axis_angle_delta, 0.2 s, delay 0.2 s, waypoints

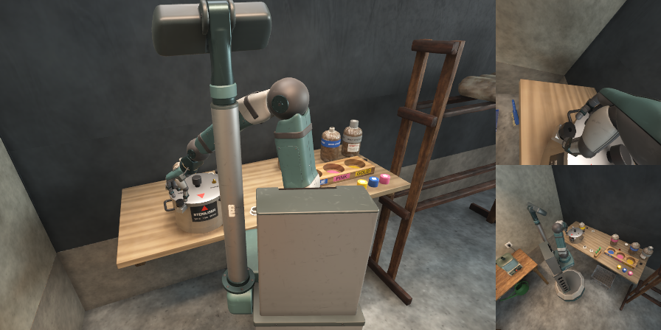R 273 406 194, 0 0 -100, 49 87 0, 25, tips 15 19 124, 15 75 125, 6 43 74. Base. Camera -577 114 762, 89 3 -46, 2 -100 -4

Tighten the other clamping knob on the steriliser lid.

position: 0.0 0.0 -1.6; rotation: -0.05 -0.01 -1.00 0.5; gripper: 2.1; thumb: 0.0 0.3 0.0; index: 0.0 -0.3 0.0; middle: 0.0 0.0 0.0
base: 0.0 0.0 0.0
